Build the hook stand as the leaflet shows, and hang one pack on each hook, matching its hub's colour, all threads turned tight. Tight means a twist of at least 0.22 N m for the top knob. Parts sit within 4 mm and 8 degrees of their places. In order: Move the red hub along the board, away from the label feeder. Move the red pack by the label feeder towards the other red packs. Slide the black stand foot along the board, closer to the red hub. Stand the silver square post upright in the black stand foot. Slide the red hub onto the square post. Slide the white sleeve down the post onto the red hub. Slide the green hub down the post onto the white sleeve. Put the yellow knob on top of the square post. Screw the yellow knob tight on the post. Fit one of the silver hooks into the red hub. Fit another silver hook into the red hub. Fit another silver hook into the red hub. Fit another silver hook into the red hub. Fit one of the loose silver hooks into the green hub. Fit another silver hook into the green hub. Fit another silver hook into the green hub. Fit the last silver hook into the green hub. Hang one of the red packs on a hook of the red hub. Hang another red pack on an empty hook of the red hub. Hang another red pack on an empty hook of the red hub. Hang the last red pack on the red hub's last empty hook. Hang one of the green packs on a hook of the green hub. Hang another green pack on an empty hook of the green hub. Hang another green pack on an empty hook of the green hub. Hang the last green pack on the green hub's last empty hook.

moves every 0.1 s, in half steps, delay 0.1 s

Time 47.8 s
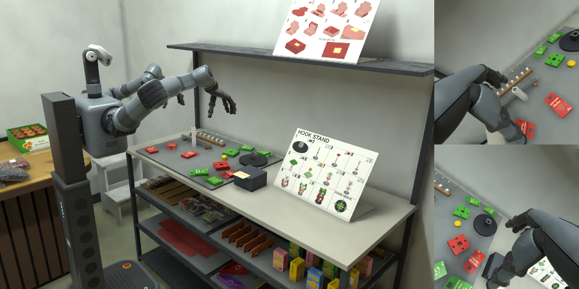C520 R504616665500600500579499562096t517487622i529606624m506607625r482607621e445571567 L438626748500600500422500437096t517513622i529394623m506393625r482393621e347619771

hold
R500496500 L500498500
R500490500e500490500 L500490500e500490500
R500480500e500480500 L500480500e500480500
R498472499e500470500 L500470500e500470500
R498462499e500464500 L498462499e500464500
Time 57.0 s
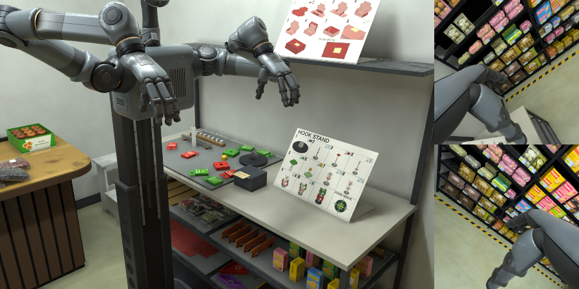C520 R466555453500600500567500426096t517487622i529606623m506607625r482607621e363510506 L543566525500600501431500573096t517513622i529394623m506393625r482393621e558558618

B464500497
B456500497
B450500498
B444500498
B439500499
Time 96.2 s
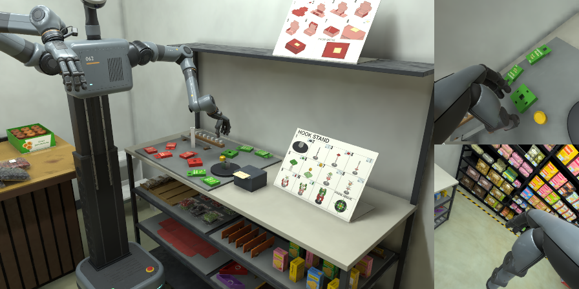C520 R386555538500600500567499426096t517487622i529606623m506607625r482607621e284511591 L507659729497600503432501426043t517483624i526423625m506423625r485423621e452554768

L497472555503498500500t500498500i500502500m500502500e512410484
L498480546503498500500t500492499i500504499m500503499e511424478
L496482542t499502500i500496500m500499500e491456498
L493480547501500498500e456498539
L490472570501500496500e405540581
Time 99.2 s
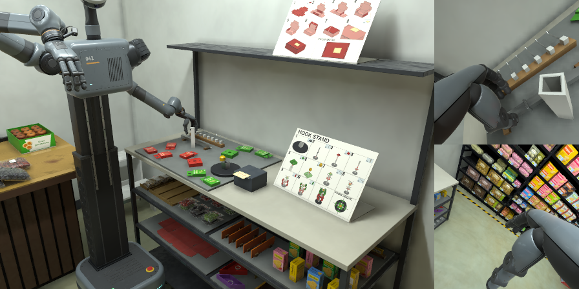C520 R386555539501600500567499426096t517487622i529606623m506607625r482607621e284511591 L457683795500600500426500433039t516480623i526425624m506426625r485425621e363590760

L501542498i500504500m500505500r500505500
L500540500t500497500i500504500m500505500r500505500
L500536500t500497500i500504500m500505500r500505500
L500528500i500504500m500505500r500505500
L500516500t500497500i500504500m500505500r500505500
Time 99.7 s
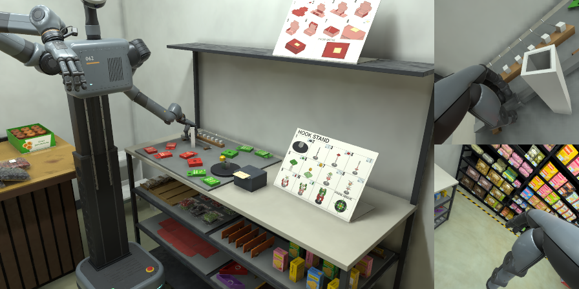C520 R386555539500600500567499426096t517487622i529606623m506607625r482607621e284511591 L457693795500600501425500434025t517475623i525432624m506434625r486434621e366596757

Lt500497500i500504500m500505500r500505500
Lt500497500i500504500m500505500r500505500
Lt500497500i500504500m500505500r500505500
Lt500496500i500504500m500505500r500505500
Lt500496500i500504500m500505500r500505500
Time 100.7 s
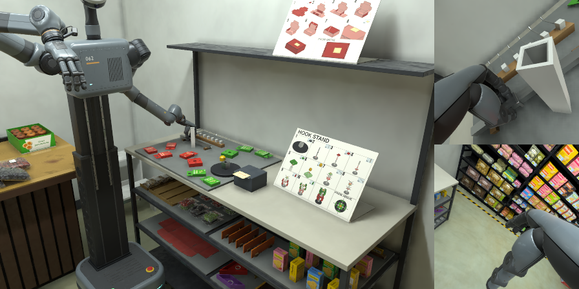C520 R386555538500600500567499426096t517487622i529606623m506607625r482607621e284511591 L457692795500600501425500434015t517473624i524442625m506441624r486442621e366596757

L501470498t502478493i499510496m500506498r500502499
L501468498t503472490i499514494m500508497r500504498
L498472499t502481493r500503499e491476516
L498478499t502487495i499509496r500501500
L500486500t500508504i500499502m500500502r500501501
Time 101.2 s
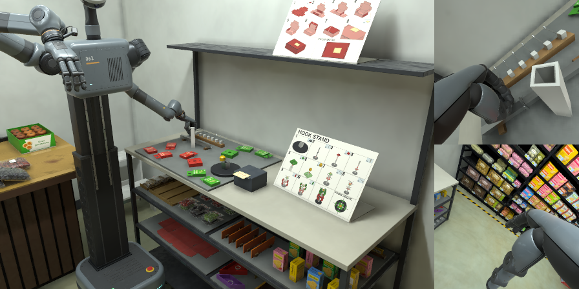C520 R385555538500600500567499426096t517487622i529606623m506607625r482607621e284511591 L457685795500600501425501434000t517456619i524447623m506447622r487446620e363591760

Lt500506504m500500503r500502501
Lt500504503i500501501m500501502r500503501
Lt500499502i500503501m500502501
Lt500503501i500496500m500495500r499494500
Lt500509500i501488500m500488500r499492499
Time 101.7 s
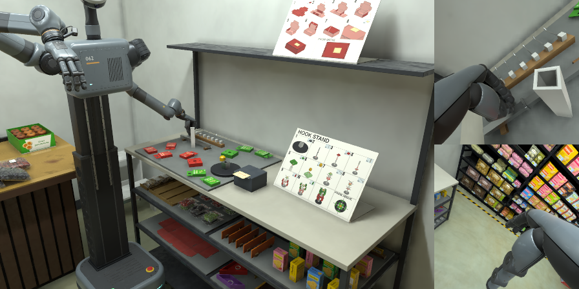C520 R386555538500600500567499426096t517487622i529606623m506607625r482607621e284511591 L457684795500600501425500434000t517461624i524447625m506448625r487448621e363590760

Lt500515500i502484500m500487500r499488500
Lt500517500i502482500m500486500r499486500
Lm500488500
Lm500491500r499489500
hold
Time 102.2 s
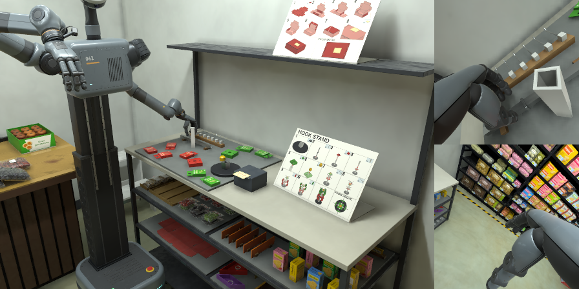C520 R386555538500600500567499426096t517487622i529606623m506607625r482607621e284511591 L457684795500600501425500434036t517480624i526427625m506428625r485430621e363590760

hold
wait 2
L500502500
L500514500500498500500
L498528499500496500500
L497532500
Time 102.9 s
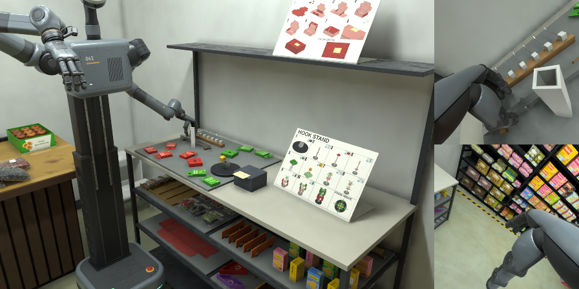C520 R385555538501600500567499426096t517487622i529606623m506607625r482607621e284511591 L457686795500600501426500433038t517480624i526426625m506426625r485425621e364593759

L498532499
L498528499
L500524500
hold
L500504500
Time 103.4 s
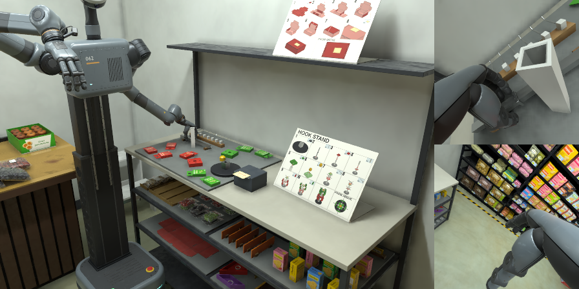C520 R386555538501600500567499426096t517487622i529606623m506607625r482607621e284511591 L456694795500600501426500433038t517480624i526426625m506426625r485425621e366597756

hold
hold
Lt500495500i500503500m500503500r500502500
Lt500493500i500505500m500505500r500504500
Lt500493500i500505500m500505500r500504500
Lt500494500i499505500m500505500r500504500
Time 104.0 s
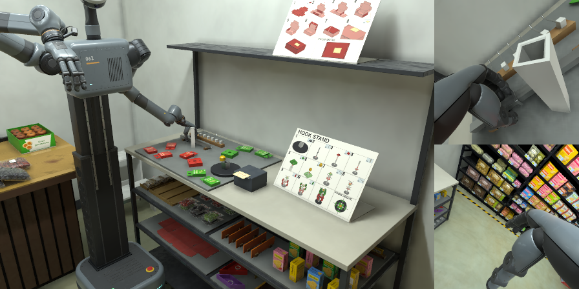C520 R386555538501600500567499426096t517487622i529606623m506607625r482607621e284511591 L456694795500600501426500433030t517476624i526429625m506429625r485428621e366597756

Lt500495500i499505500m500505500r500504500
Lt500496500i499505500m500505500r500504500
Lt500495500i499506500m500505500r500504500
Lt500495500i499506500m500505500r500504500
Lt500495500i499506500m500505500r500504500
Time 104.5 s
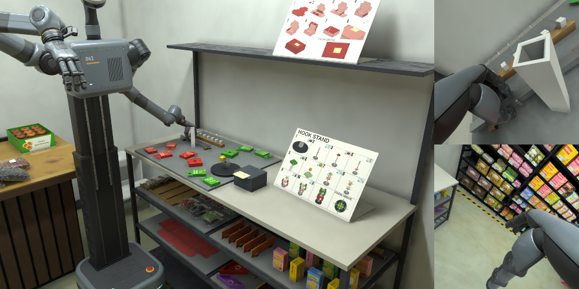C520 R386555538500600500567499426096t517487622i529606623m506607625r482607621e284511591 L456694795500600501426500433016t517469624i525437625m506437625r486434621e366597756

Lt500500499i500501500m500505500r500504500
Lt501493498i500504499m500502499r501508500
Lt502482494i499509497m500503498r501508500
Lt503472489i499514494m500505496
Lt504471488i499515494m500506497r500504499
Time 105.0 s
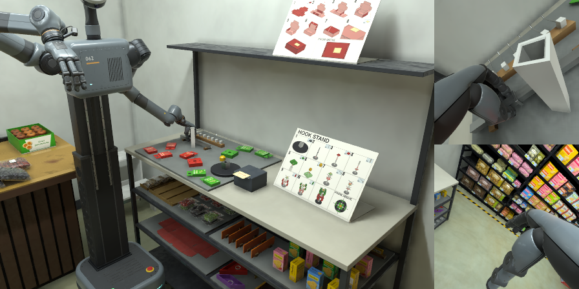C520 R386555538500600500567499426096t517487622i529606623m506607625r482607621e284511591 L456694795500600501426500433012t517468624i525440625m506439625r486441621e366597756

Lm500507497r500505498
Li499516494
Lt503473489
hold
hold
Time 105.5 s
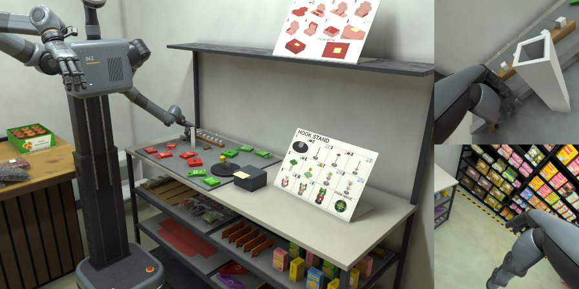C520 R386555538500600500567499426096t517487622i529606623m506607625r482607621e284511591 L456694795500600501426500433010t517466623i525440625m506440624r486441621e366597756

L500490500
L500480500
L500474500
L501474498
L500474500
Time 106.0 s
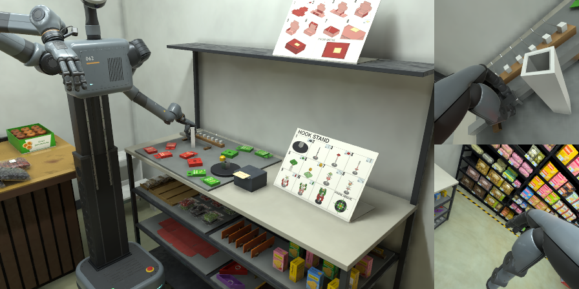C520 R386555539500600500567499426096t517487622i529606623m506607625r482607621e284511591 L456689795500600501426500432010t517466623i525439625m506440624r486441621e365594757

L500476500
hold
L500494500
hold
hold
